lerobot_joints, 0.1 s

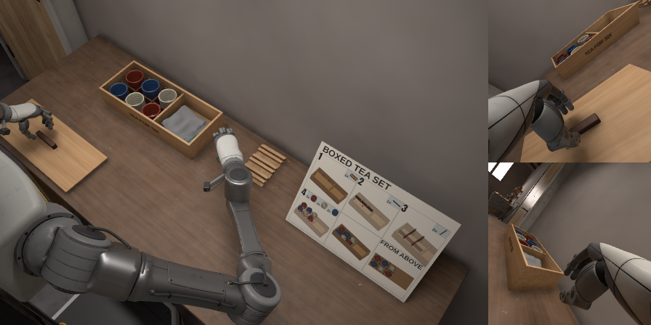R joints 33 51 -61 97 -27 0 82, 634 -97 148, 37 45 -81, 52 62 59, 30, tips 15 28 134, 25 74 135, 6 74 135, -11 74 132. L joints -6 102 -62 119 -44 -25 134, 343 483 80, 3 0 -100, -100 2 -3, 46, tips 14 -20 134, 25 -82 135, 6 -82 135, -11 -83 132. Torso joints 818. Base. Camera 32 -694 1300, 43 36 -83, 62 -78 -2
{"right_j1.pos": 32.5, "right_j2.pos": 50.7, "right_j3.pos": -61.0, "right_j4.pos": 96.9, "right_j5.pos": -27.1, "right_j6.pos": -0.4, "right_j7.pos": 82.3, "right_grip.pos": 29, "right_thumb_x.pos": 14.8, "right_thumb_y.pos": 27.9, "right_thumb_z.pos": 134.1, "right_index_x.pos": 25.1, "right_index_y.pos": 73.5, "right_index_z.pos": 135.1, "right_middle_x.pos": 6.2, "right_middle_y.pos": 74.0, "right_middle_z.pos": 134.9, "right_ring_x.pos": -11.3, "right_ring_y.pos": 74.0, "right_ring_z.pos": 131.6, "left_j1.pos": -6.1, "left_j2.pos": 101.6, "left_j3.pos": -61.9, "left_j4.pos": 119.2, "left_j5.pos": -44.0, "left_j6.pos": -24.9, "left_j7.pos": 134.0, "left_grip.pos": 44, "left_thumb_x.pos": 13.6, "left_thumb_y.pos": -19.9, "left_thumb_z.pos": 133.7, "left_index_x.pos": 24.6, "left_index_y.pos": -81.6, "left_index_z.pos": 135.1, "left_middle_x.pos": 6.0, "left_middle_y.pos": -82.3, "left_middle_z.pos": 134.9, "left_ring_x.pos": -11.1, "left_ring_y.pos": -82.5, "left_ring_z.pos": 131.6, "t1.pos": 818.1, "forward.pos": 0.0, "left.pos": 0.0, "turn_left.pos": 0.0}

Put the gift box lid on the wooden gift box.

{"right_j1.pos": 32.6, "right_j2.pos": 50.7, "right_j3.pos": -61.1, "right_j4.pos": 96.9, "right_j5.pos": -27.1, "right_j6.pos": -0.4, "right_j7.pos": 82.4, "right_grip.pos": 28, "right_thumb_x.pos": 14.9, "right_thumb_y.pos": 28.3, "right_thumb_z.pos": 134.0, "right_index_x.pos": 25.1, "right_index_y.pos": 73.1, "right_index_z.pos": 135.0, "right_middle_x.pos": 6.1, "right_middle_y.pos": 73.3, "right_middle_z.pos": 134.7, "right_ring_x.pos": -11.3, "right_ring_y.pos": 73.6, "right_ring_z.pos": 131.6, "left_j1.pos": -6.2, "left_j2.pos": 100.9, "left_j3.pos": -61.9, "left_j4.pos": 118.5, "left_j5.pos": -44.3, "left_j6.pos": -24.8, "left_j7.pos": 134.0, "left_grip.pos": 39, "left_thumb_x.pos": 14.1, "left_thumb_y.pos": -23.4, "left_thumb_z.pos": 133.7, "left_index_x.pos": 24.6, "left_index_y.pos": -78.2, "left_index_z.pos": 135.1, "left_middle_x.pos": 6.0, "left_middle_y.pos": -78.7, "left_middle_z.pos": 134.9, "left_ring_x.pos": -11.1, "left_ring_y.pos": -77.5, "left_ring_z.pos": 131.6, "t1.pos": 818.0, "forward.pos": 0.0, "left.pos": 0.0, "turn_left.pos": 0.0}
